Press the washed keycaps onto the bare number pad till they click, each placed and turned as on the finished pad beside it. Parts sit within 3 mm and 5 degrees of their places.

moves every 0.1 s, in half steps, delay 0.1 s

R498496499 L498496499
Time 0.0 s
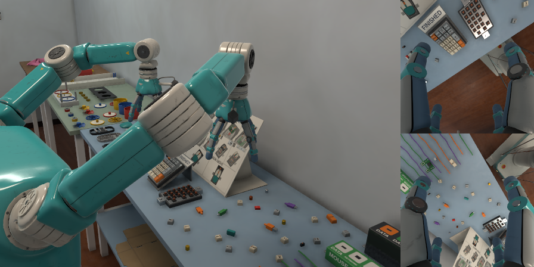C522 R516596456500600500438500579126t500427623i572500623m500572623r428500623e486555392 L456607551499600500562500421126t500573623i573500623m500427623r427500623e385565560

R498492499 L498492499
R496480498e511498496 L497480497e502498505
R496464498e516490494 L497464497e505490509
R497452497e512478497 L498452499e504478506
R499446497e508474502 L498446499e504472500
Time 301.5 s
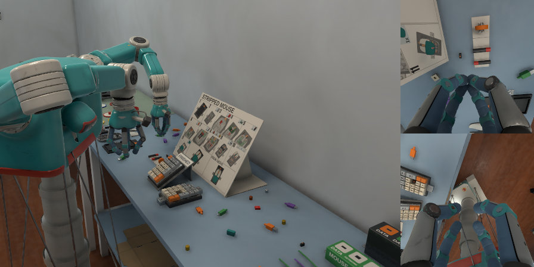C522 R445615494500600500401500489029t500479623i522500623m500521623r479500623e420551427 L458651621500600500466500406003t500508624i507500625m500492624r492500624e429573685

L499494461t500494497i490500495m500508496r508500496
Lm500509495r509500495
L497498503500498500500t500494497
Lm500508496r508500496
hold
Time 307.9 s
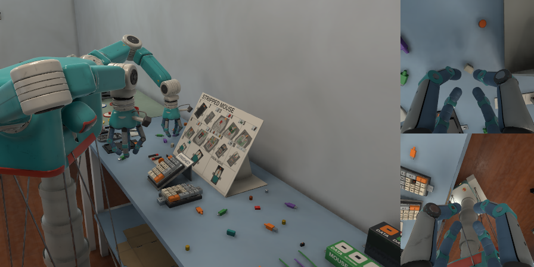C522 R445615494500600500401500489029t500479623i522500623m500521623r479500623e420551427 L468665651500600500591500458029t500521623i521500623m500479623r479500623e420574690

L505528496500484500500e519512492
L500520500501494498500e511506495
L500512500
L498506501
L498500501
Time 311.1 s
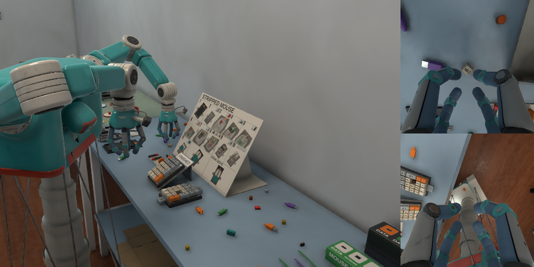C522 R445615494500600500401500489029t500479623i522500623m500521623r479500623e420551427 L464669651500600500597500477029t500521623i521500623m500478623r479500623e419574691

L500530500
L499514498
hold
L498498501
hold
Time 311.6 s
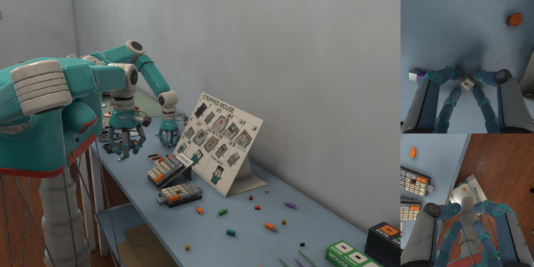C522 R445615494500600500401500489029t500479623i522500623m500521623r479500623e420551427 L464676651500600500597500477029t500521623i521500623m500478623r479500623e421579690

Lt500496500i495500500m500505500r505500500
Lm500506500
Lt500496500i494500500r505500500
Lt500496501i494500500m500506500r506500500
Lt500496501i494500500m500506500r506500500
Lt500495500i494500500m500506500r506500500
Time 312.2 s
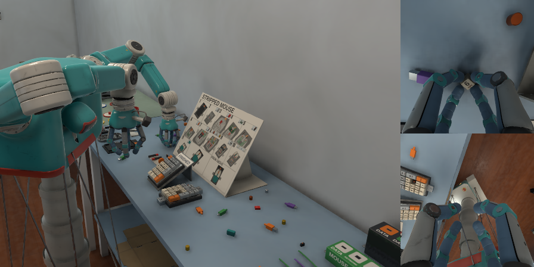C522 R445615494500600500401500489029t500479623i522500623m500521623r479500623e420551427 L464676651500600500597500477018t500516623i515500624m500485624r485500624e421578690

Lt500494499i499500499m500506499r501500499
Lt500496498i495500497m500504497r505500497
Lt500494496i489500494m500509494r511500494
Lt500492496i487500494m500512494r513500494
hold
Lm500510495
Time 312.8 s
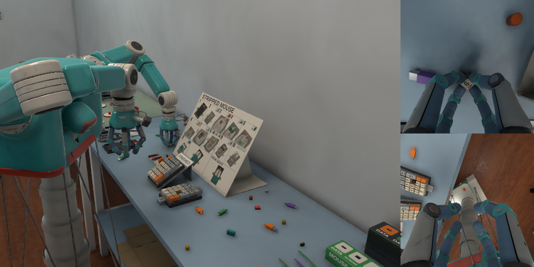C522 R445615494500600500401500489029t500479623i522500623m500521623r479500623e420551427 L464676651500600500597500477012t500513623i513500623m500488623r487500623e421578690

Lt500493496i489500494
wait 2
L498474499
L496446495500502500500
L494422481500510500500
L487410464500516500500
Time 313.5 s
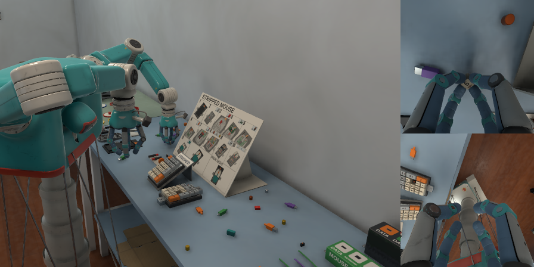C522 R445615494500600500401500489029t500479623i522500623m500521623r479500623e420551427 L464671651500600500597500476012t500513623i512500623m500488623r488500623e419575691

L484408453500518500500
L483416442500518500500
L480440427501518502500e524488491
L480464410501518502500
L489482401500518500500
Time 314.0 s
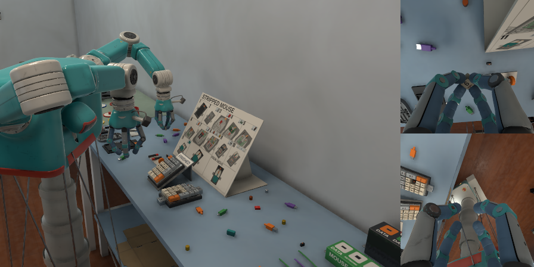C522 R445614494500600500401500489029t500479623i522500623m500521623r479500623e420551427 L460649636500600500592500460012t500513623i512500623m500488623r488500623e419568690

L496492397498518501500
L502494395498518501500
L505494396500518500500e592528431
L509494395500518500500e588522424
L511494397500518500500
